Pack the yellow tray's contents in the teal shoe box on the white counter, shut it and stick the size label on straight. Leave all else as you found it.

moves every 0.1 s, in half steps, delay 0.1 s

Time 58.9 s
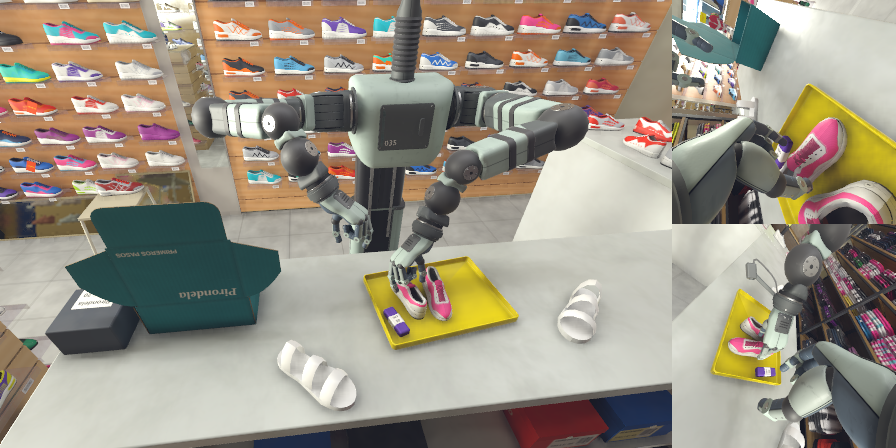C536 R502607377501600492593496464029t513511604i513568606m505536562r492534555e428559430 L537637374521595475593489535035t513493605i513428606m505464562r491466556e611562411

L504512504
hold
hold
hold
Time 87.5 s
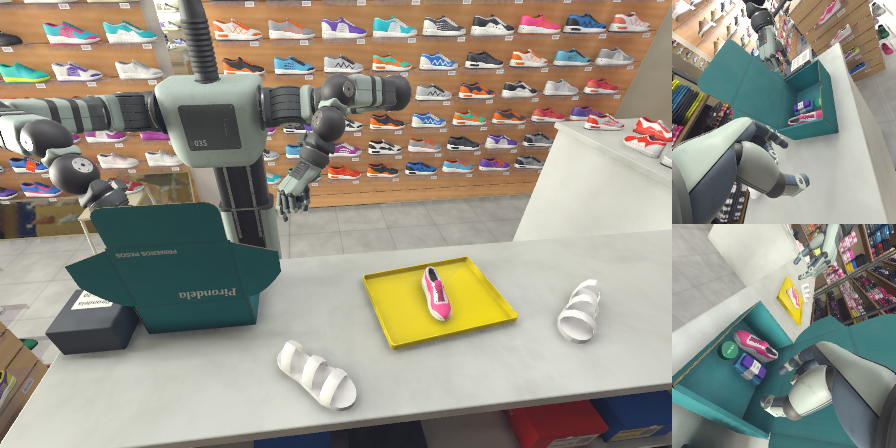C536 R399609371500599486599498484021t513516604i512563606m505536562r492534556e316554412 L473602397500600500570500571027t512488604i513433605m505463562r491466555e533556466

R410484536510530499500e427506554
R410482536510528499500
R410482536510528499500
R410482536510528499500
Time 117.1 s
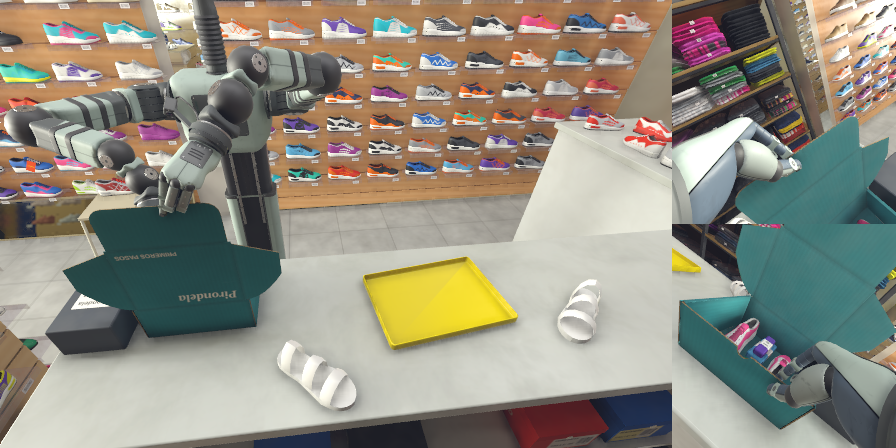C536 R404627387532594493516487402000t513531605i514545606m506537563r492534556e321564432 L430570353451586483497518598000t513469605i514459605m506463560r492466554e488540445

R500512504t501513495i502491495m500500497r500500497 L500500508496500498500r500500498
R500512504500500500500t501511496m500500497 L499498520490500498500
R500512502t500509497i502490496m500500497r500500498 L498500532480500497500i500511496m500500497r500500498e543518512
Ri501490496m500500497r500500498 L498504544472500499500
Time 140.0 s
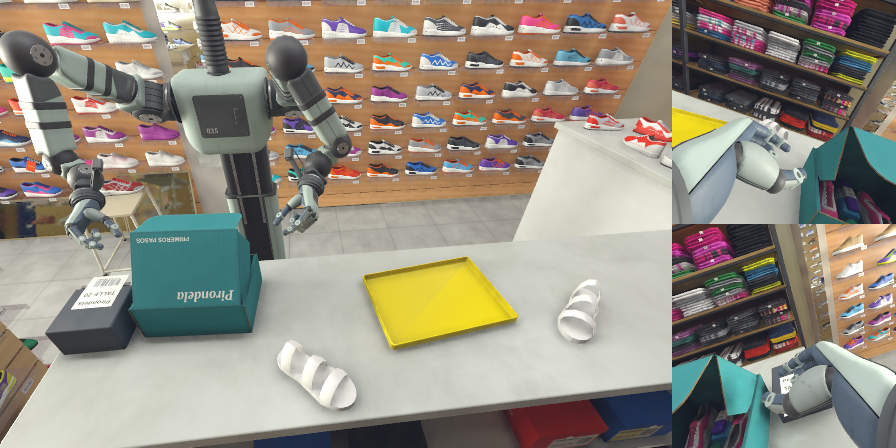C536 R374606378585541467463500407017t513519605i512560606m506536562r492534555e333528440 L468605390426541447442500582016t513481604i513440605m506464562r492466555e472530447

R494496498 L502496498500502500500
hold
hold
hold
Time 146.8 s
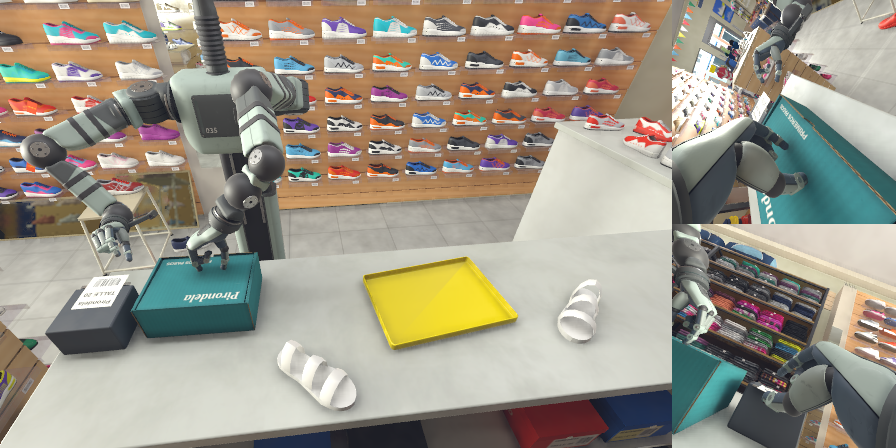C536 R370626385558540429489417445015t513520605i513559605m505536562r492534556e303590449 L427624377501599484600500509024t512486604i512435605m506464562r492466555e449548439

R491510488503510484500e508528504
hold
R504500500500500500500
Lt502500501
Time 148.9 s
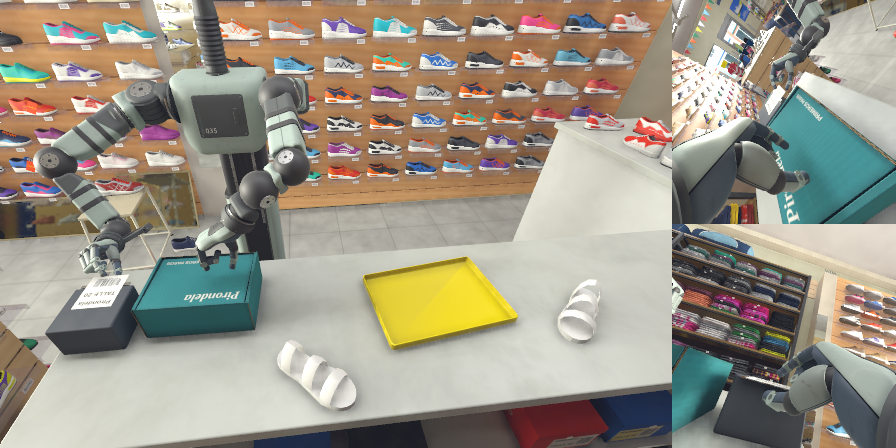C536 R369629374557537427480419444014t513521605i513558605m505536562r492534556e306596449 L438617368493599492598509517023t513486604i512436605m506464562r492466555e471556436

R499500490500500500500 L540490470505488510500
R502500492 L544490470505490510500
R502498492 L539490476505492510500
R502498496 L520492491504496506500
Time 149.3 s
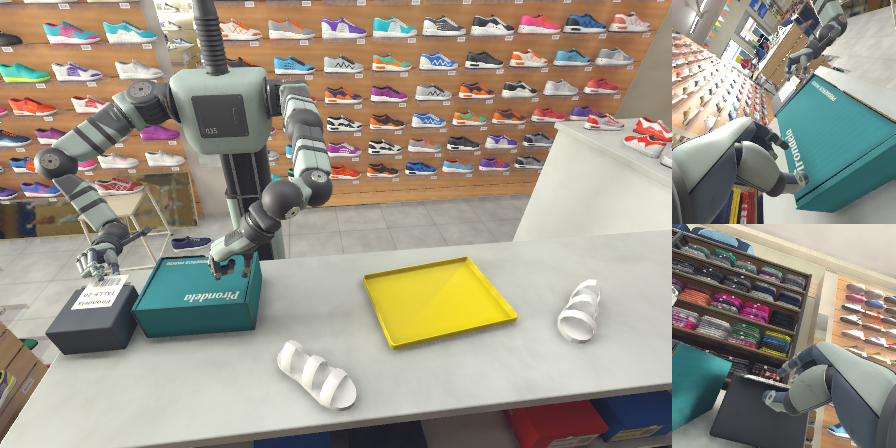C536 R369629372557537427480419444014t513521605i513558605m505536562r492534555e306596449 L446616361486599495596514525024t513486604i512436605m506464562r492466555e478571436

L504496502
L496498506500500500500
hold
Rt500503500i500498500 Lt499502500i500498500
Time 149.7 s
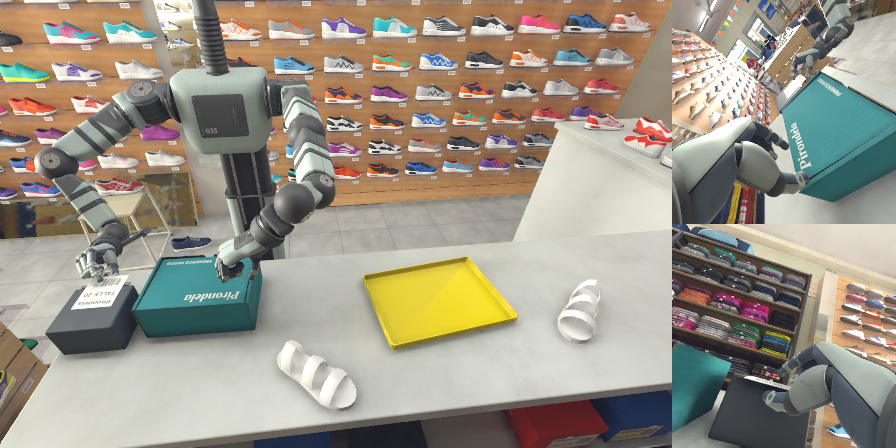C536 R369629371557537427480419444014t513521605i513558605m505536562r492534555e307596448 L448615361485599496595516526024t513486604i512436605m506464562r492466555e478572436

R502500500500498500500t500506500i500495500 Lt499506500i500494500
Lt499509500i500491500
Rt500506500i500495500 Lt500509500i500491500
Rt499506500i500495500
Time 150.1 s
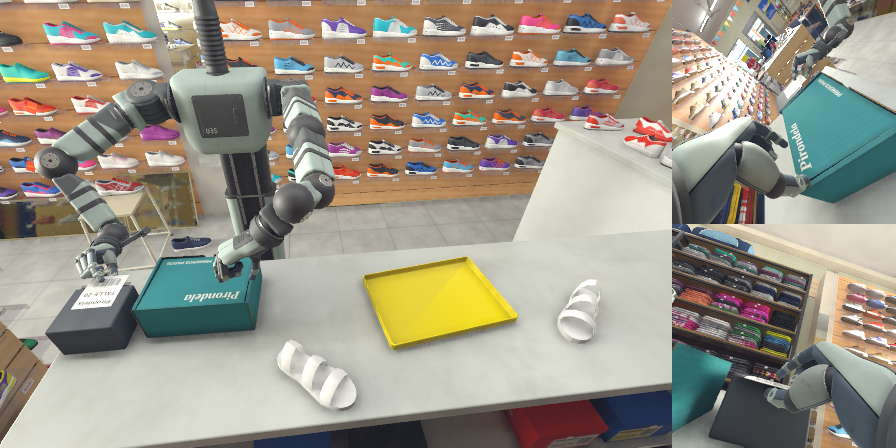C536 R369629371558537427481419444007t513526605i513554605m505536562r492534555e307596448 L447615361485599496595516526034t512492604i512428606m506464562r492466555e478572436

R502498500t500506500i501495500
R502496500t500506500i501495500
R502494500t500501499i500495500
R502492502t500504499i500497499
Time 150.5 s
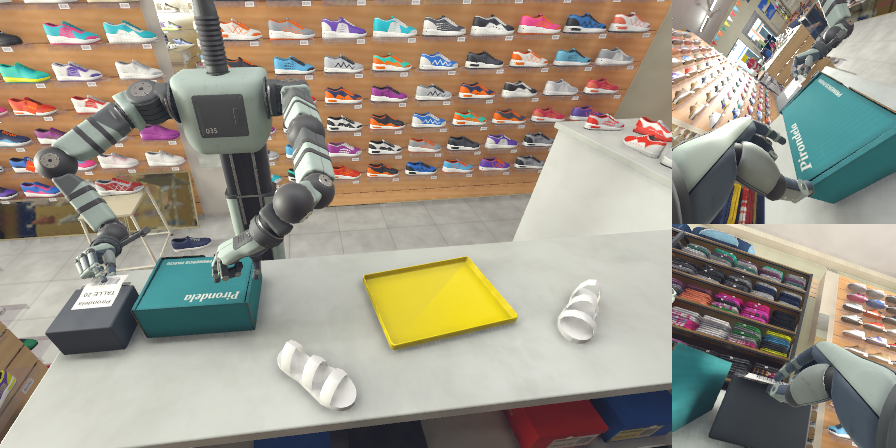C536 R369629371558537427481419444000t513532605i514548606m505536562r492534556e306595448 L447615361485599496595516526040t512497604i512425606m506464562r492466555e478572436

R502494502t501507497i501495497m500500499r500500499
R502494502t501509497i501494497m500500497r500500497 L502498506
R500490502502500500500t500504499i500498499
R500484498504500500500t500503499i500497499m500500497r500500498
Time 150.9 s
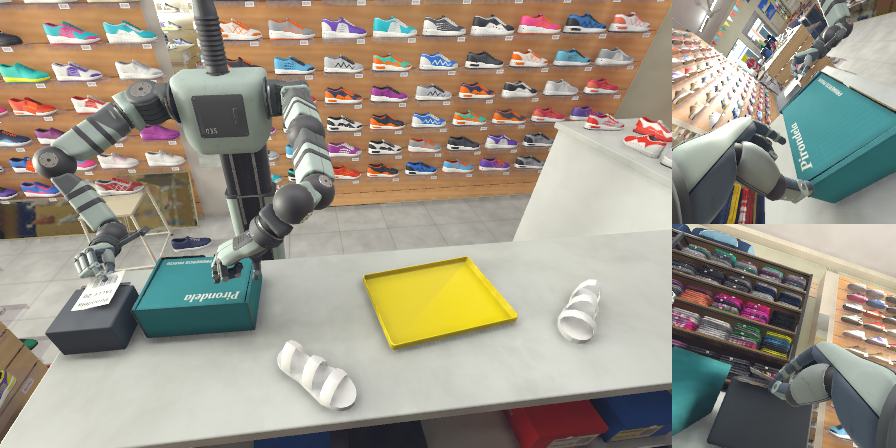C536 R369627371558537427481420443000t513535604i514546604m505536560r492534553e306594448 L448615360485599496595516526040t512497604i512425606m506464562r492466555e478572436

R502476494508500500500t500502499i500498499m500500497r500500498
R504468490510500502500r500500498
R503462488512500503500m500500498r500500498
R503460488510500500500r500501498e484470507
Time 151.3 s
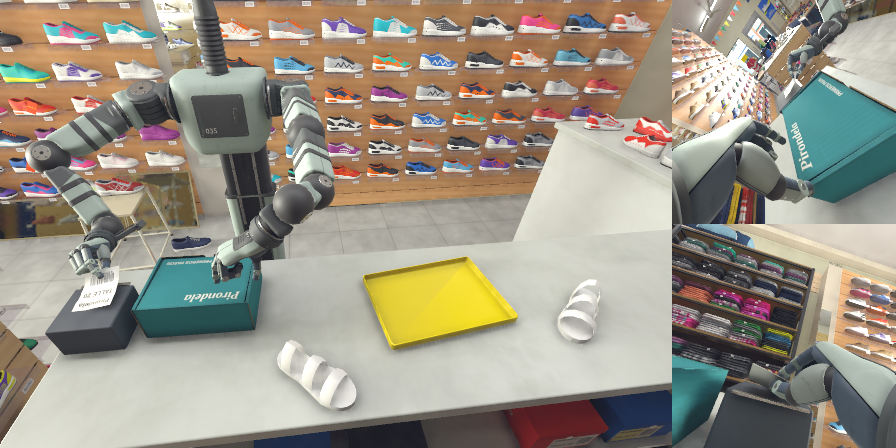C536 R370621368557543430482424438000t513535603i514546604m505536557r492534551e302588449 L447615360485599496595516526040t512497604i512425606m506464562r492466555e478572436

R506454492500500500500e490482505
R518452501492500500500
R548458508490500500500
R575468516490500500500
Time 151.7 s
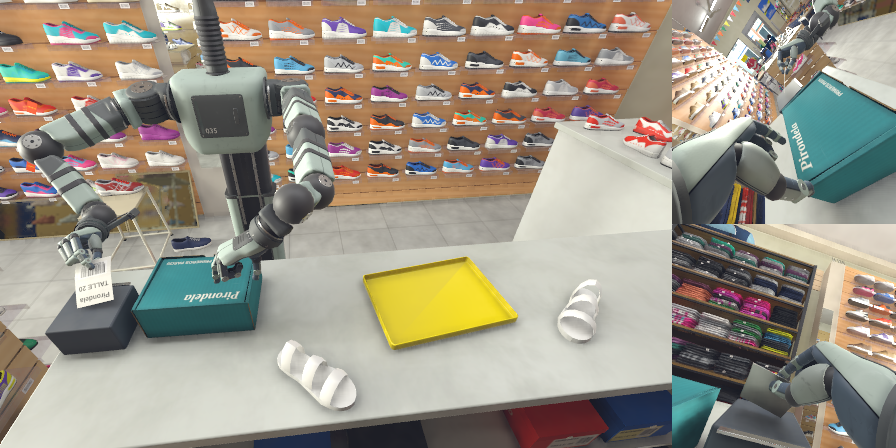C536 R372613367557541429481423440000t513535603i514546604m505537557r492535550e302585448 L447615360485599496595516526040t512497604i512425606m506464562r492466555e478572436

R591476519490500500500
R597484521492502500500
R603494523492502498500
R607504523492500498500e586562468
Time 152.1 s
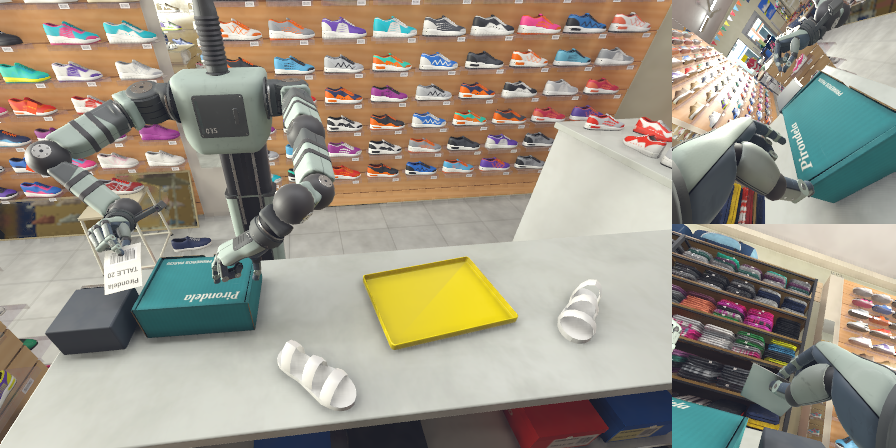C536 R393608371557536427481419445000t513535603i514546604m505537557r492535550e317592438 L448615360485599496595516526040t512497604i512425606m506464562r492466555e478572436

R607508523490500500500e587582488
R601510523490502500500e586584502
R581510520492502500500e574568508
R555506515e554544509
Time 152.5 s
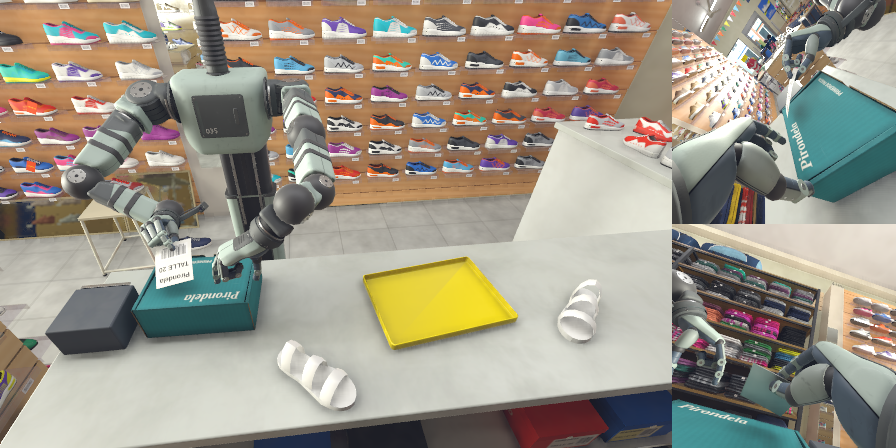C536 R416610375557531424480416450000t513535603i514546604m505537557r492535550e335609438 L448615360485599496595516526040t512497604i512425606m506464562r492466555e478572436

R528502507e528522505
Re508506502
hold
hold
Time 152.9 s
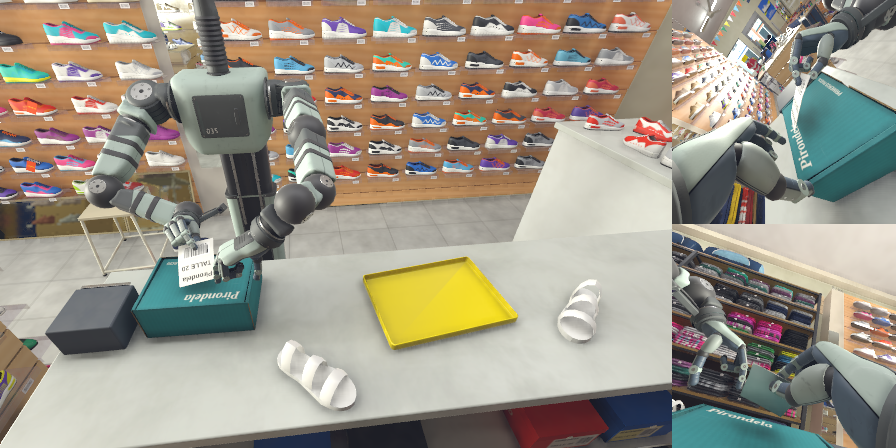C536 R421611376557530424480415451000t513535603i514546604m505537557r492535550e338612439 L448615360485599496595516526040t512497604i512425606m506464562r492466555e478572436

hold
R500498504
R498498504 L500498510
R496498504 L498498510
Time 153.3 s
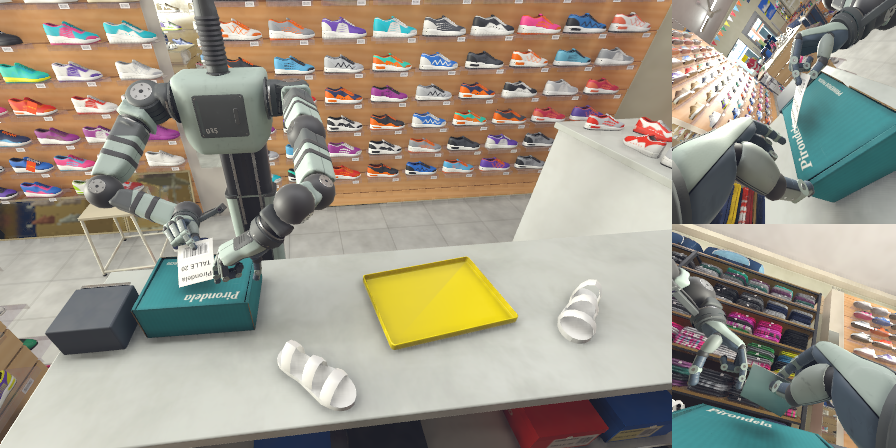C536 R421611376557530424480415451000t513535603i514546604m505536557r492535550e337612439 L448615361485599496595516526040t512497604i512425606m506464562r492466555e478571436

hold
hold
hold
R502502500496504506500e506508504 L482498505
R504508498491508516500e512516509 L464496504
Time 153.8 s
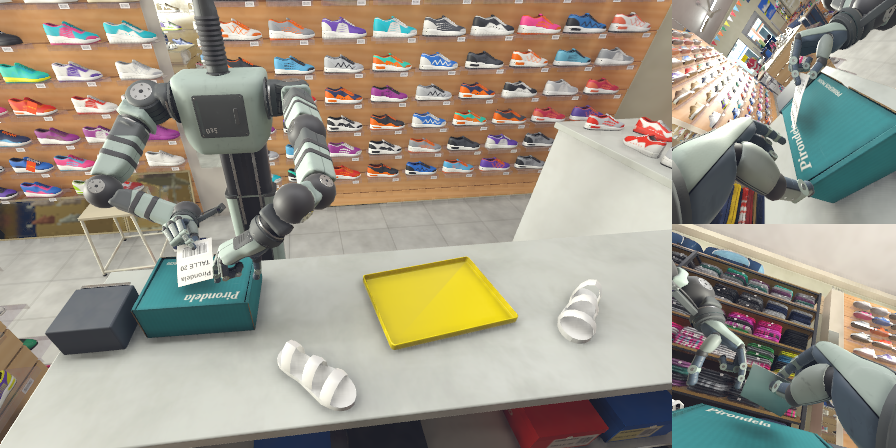C536 R421611376556531423481414452000t513535603i514546604m505537557r492535550e338612439 L446615361485599496595516526040t512497604i512425606m506464562r492466555e478571436

R504516496489510521500e516516507 L444494503
R502520494487510523500 L430494502
R502522496493506516500 L424494502
R502522500 L424492502
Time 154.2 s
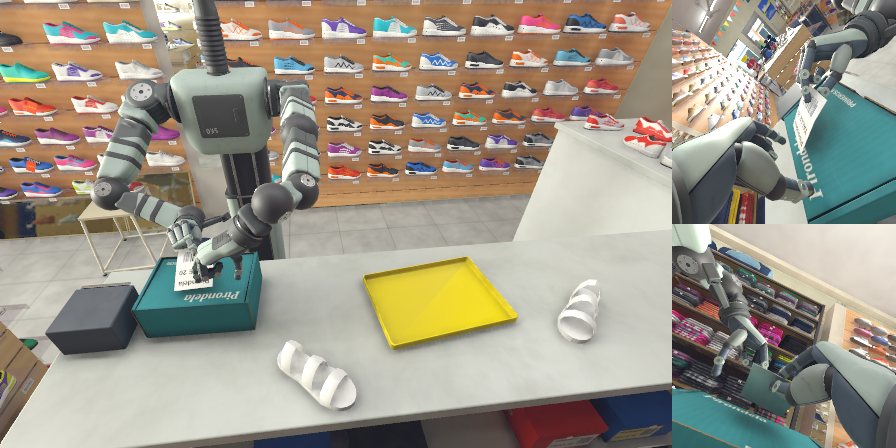C536 R421615374546532417491409460000t513535603i514546604m505537557r492535550e341615440 L434614360485599496595516526040t512497604i512425606m506464562r492466555e470570435

R500518504 L430496504
R500512504 L436500505
L450512507
R500500502t499501500 L463522510
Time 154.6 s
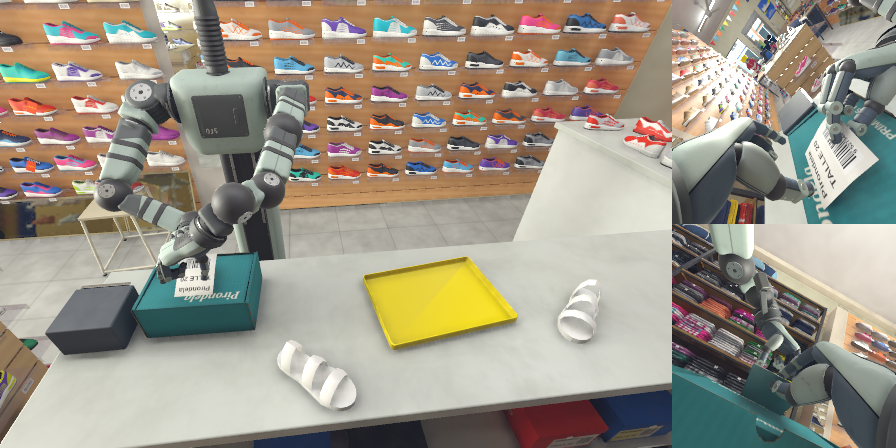C536 R421619374546533417492409459000t513535603i514546604m505537557r492535550e342616441 L419614359485599496595516526040t512497604i512425606m506464562r492466555e462571435

L482524509
L496522508
L500516506
L500510508
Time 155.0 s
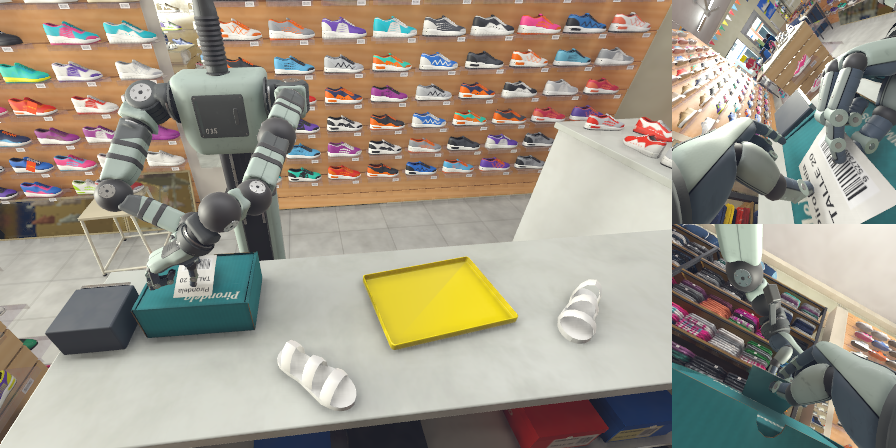C536 R421619374546533418492409459000t512535604i514545604m505536557r492535550e341616441 L415620359485599496595516526040t512497604i512425606m506464562r492466555e460573435

L502504508
Rt500502500 L502500508
hold
Rt501502499
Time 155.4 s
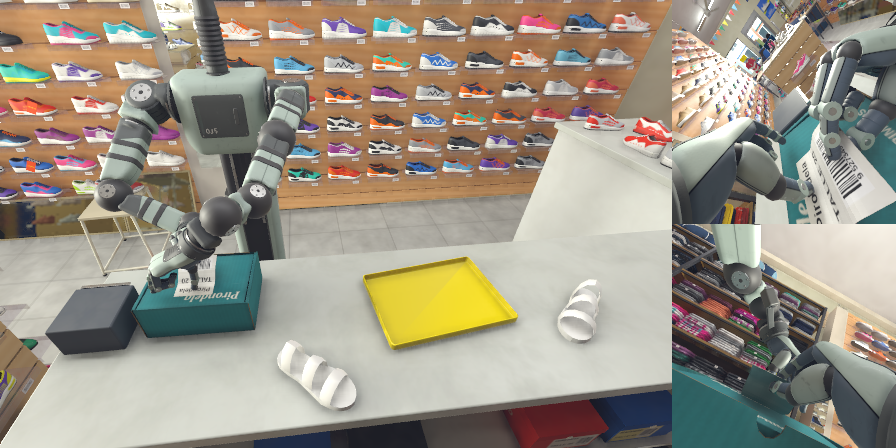C536 R421619374546533418492409459000t512535604i514545604m505536557r492535550e341616441 L415621359485599496595516526040t512497604i512425606m506464562r492466555e460574435

hold
hold
hold
Ri500498500 L502498506
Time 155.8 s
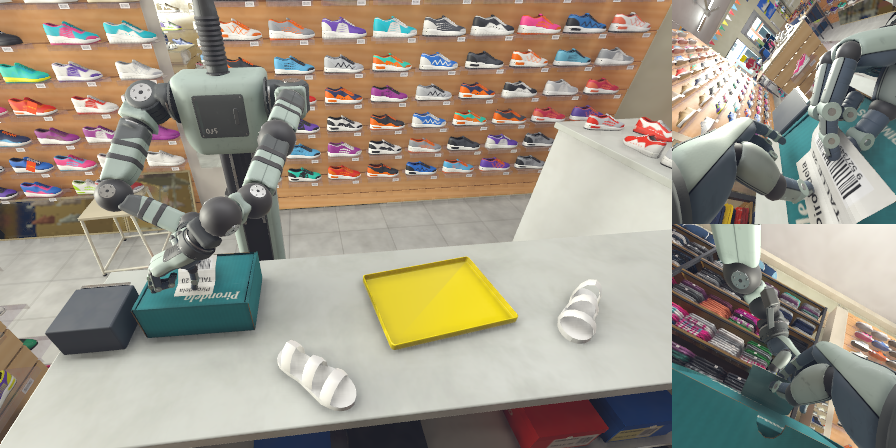C536 R421619374546533418492409459000t513535604i514545604m505536557r492535550e341616441 L415621359485599496595516526040t513497604i512425606m506464562r492466555e460574435

hold
L502498508
hold
hold
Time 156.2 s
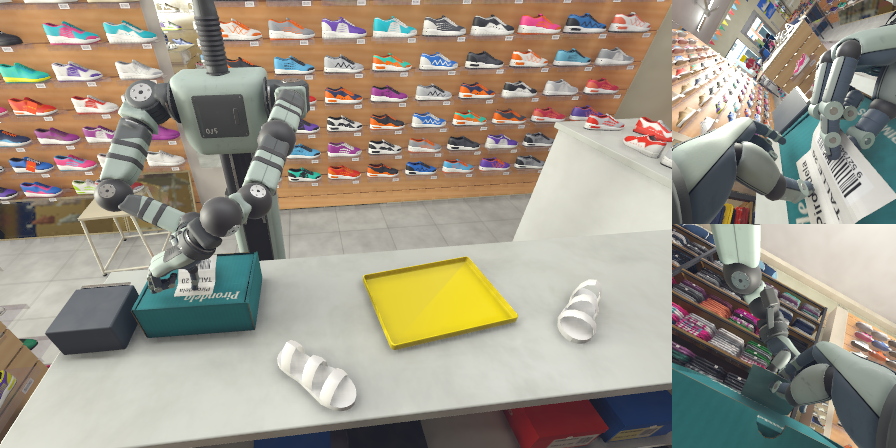C536 R421619374546533418492409459000t513535604i514545604m505536557r492535550e341616441 L415621359485599496595516526040t513497604i512425606m506464562r492466555e461574435

L502500508
L502504508498498498500
L502506508
L502506508e496518502
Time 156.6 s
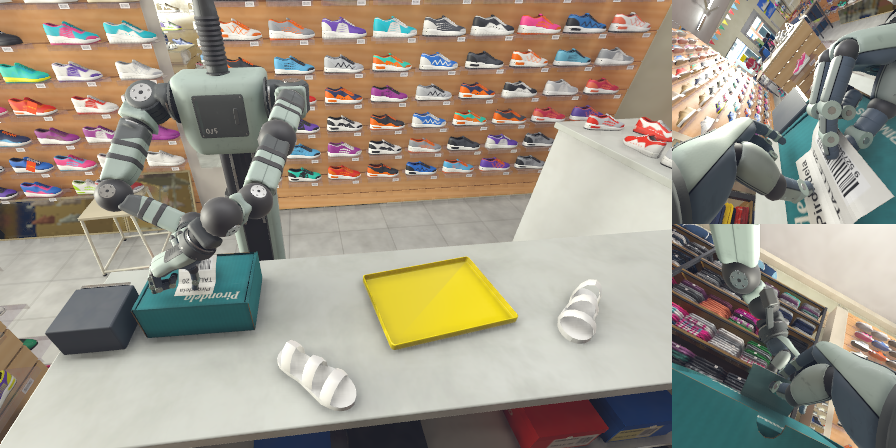C536 R421619374546533418492409459000t513535604i514545604m505536557r492535550e341616441 L416622359486599495595515526040t513497604i512425606m506464562r492466555e461573435

Le496518502
Rt501504499
Rt501503499
hold
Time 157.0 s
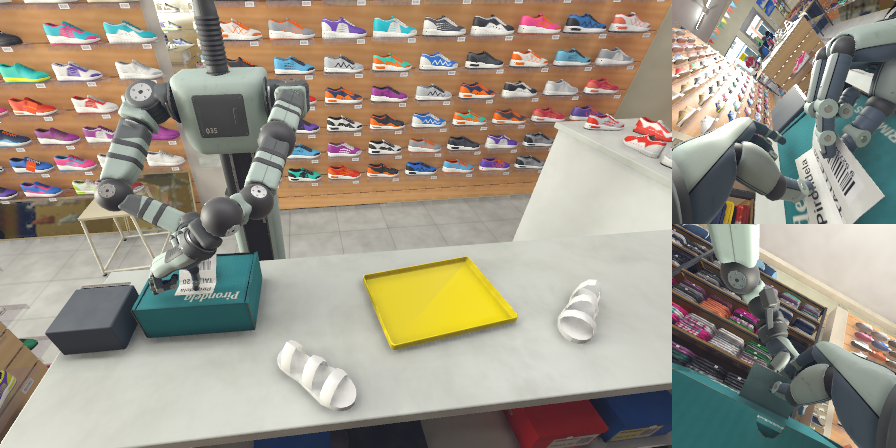C536 R421619374546533418492409459000t513534604i514545605m505536557r492535550e342616441 L416622359486599495595515527040t513496604i512425606m506464562r492466555e460575435

hold
Lt499501501
L500506508
hold
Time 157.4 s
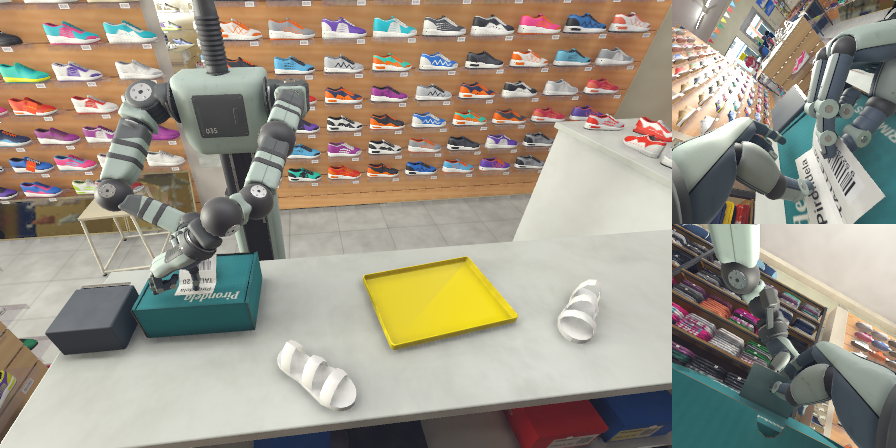C536 R421619374546533418492409459000t513534604i514545605m505536557r492535550e342616441 L416622359486599495595515527040t513497605i512425606m506464562r492466555e460574435

Lt499501500
hold
hold
Rt500502500i500499500 Lt499501499
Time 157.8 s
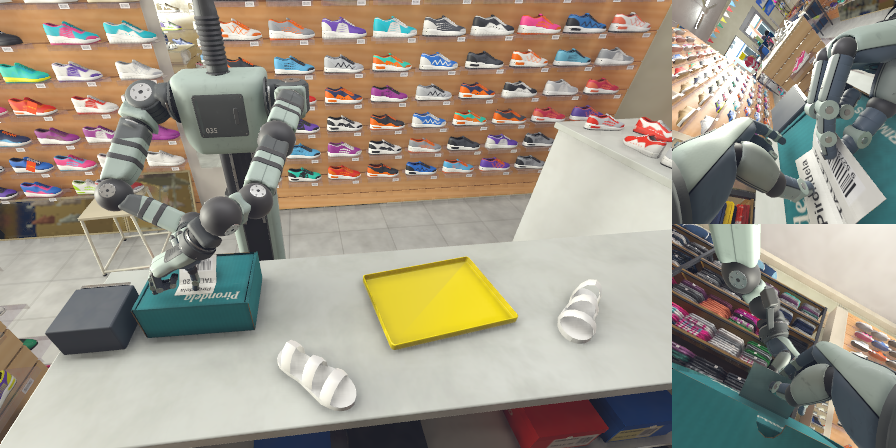C536 R421619374546533418492409459000t513534604i514545605m505536557r492535550e342616441 L416622359486599495595515527040t513497605i512425606m506464562r492466555e460574435

Rt500499500i500499500
Ri500501500
Rt500499500 L502506506
Rt500499500i500502500 Lt500501500
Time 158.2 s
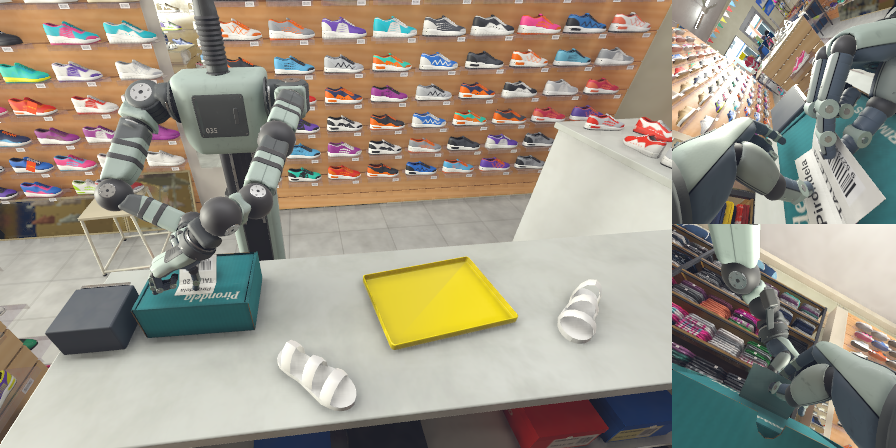C536 R421619375546533418492409459000t512533604i514546605m505536557r492535550e341616441 L416622360486599495595515527040t512497604i512425606m506464562r492466555e460575435

Rt501498500i500502500
Rt500494500i499505500
Rt501489500i499509500m500500502r500499503
Rt500488500r500499504
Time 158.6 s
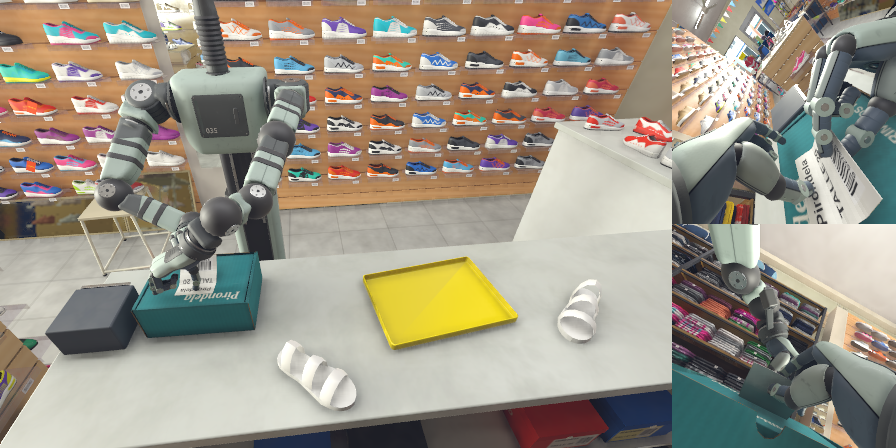C536 R421619375546533417492409459003t512528604i513551605m505536557r492535550e341616441 L416622359486599495595515527040t513497604i512425606m506464562r492466555e460575435

Rt501489500r500499504
Rt501492500i500503501m500500502r500500503
Rr500500502
R500500508t502498501m500500502e498508506
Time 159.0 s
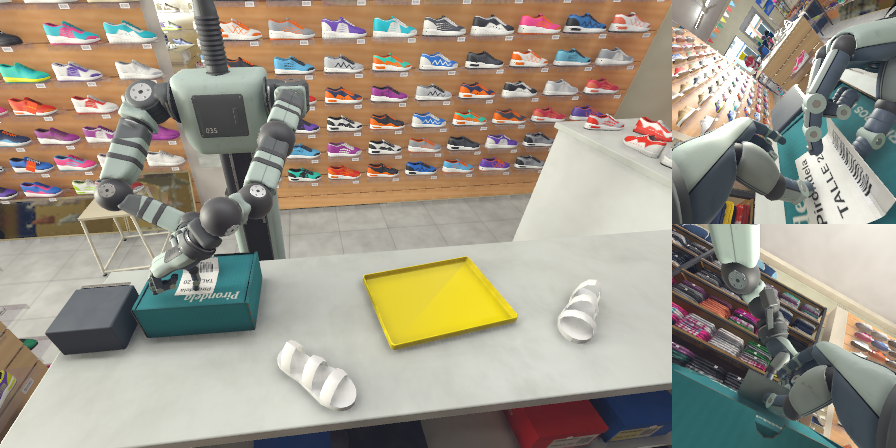C536 R421619375546533417492409459017t512517604i513557606m506536560r492534555e341616441 L416622359486599495595515527040t513497604i512425606m506464562r492466555e460575435

R497498520t502500501m500500502e491516516
R490498534502502500500t502502501e485524527
R482496545t500504500m500500502e478530537
R467490554t499505500e462530544 L502500508
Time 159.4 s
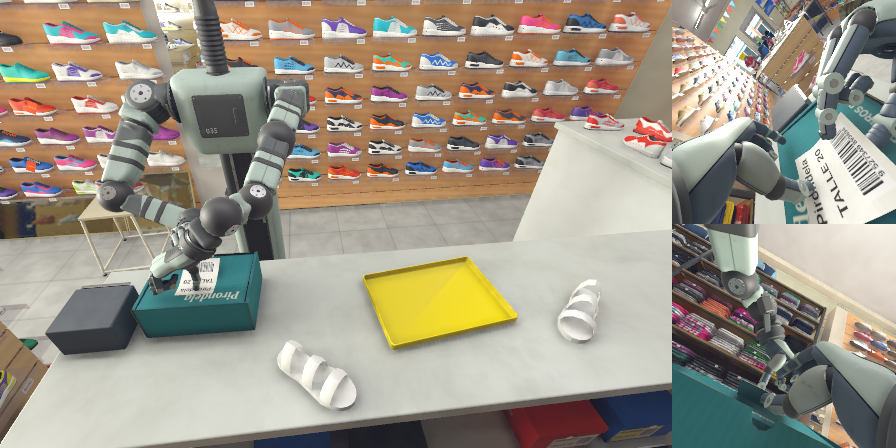C536 R419619381546534418492409458016t513518605i513557606m506536562r492534555e338621447 L416622359486599495595515527040t513497604i512425606m506464562r492466555e460575435

R449482556e446508533 L502486506
R435474551502498502500 L500476510
R428466544504494506500 L497476522
R428466536507490512500 L494488538498502500500t500499500
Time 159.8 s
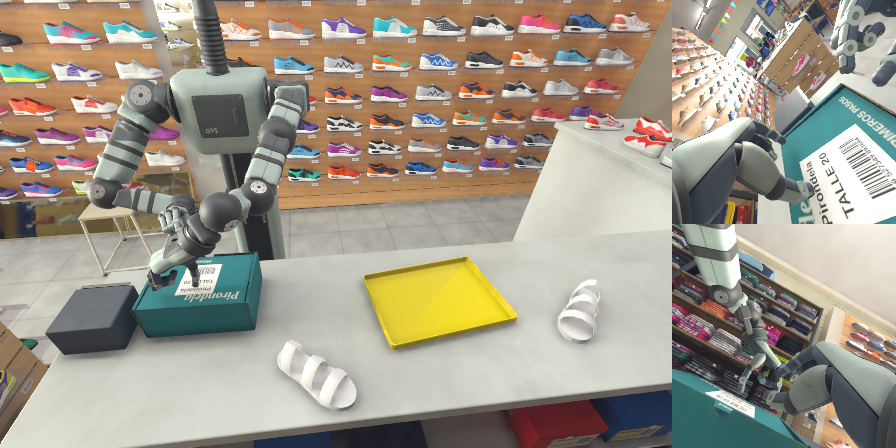C536 R405613392547536419495410457012t512522605i513557606m506536562r492534555e322619453 L416619361486599495595515527041t512498604i512425606m506464562r492466555e462570435

R437468527515484519500 L494498548
R445468517519478525500 L500508540502500502500
R451470512521476527500 L505516520
R456472506523474529500 L504522508
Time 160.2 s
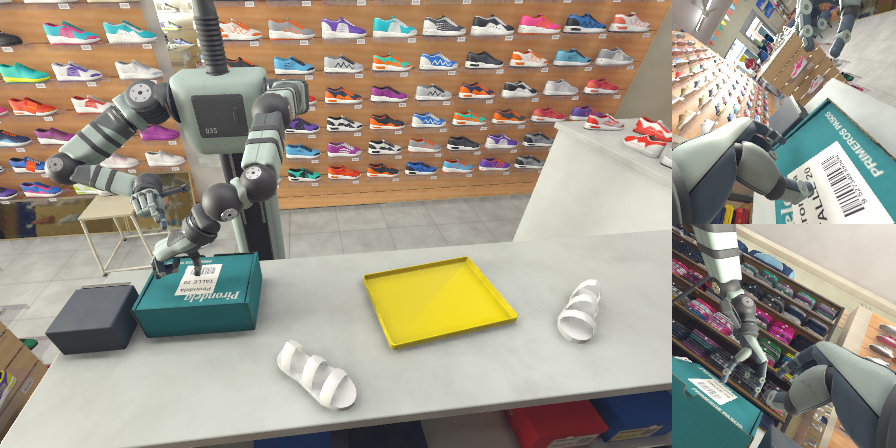C536 R392607397549554432517417447012t512522605i513557606m506536562r492534555e299596457 L415620368485599496595515526040t512497604i512425606m506464562r492466555e460559435

R460474506522474531500 L504518504
R458476508522474533500e449394562 L504512504
R454476508522474533500e465420554
R452478506524474533500
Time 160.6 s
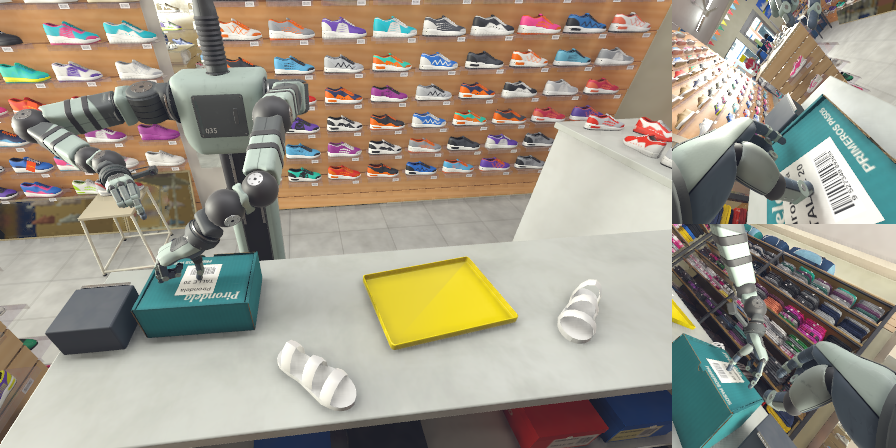C536 R381602398544575451546434440012t512522605i513557606m506536563r492534555e287573471 L415622368485599496595515526039t512496604i512425606m506464562r492466555e460561435

R454480504526474533500
R454480502526474535500 Lt501501501
R454478504524474535500 Lt501501501
R458478506522478531500 Lt501501501
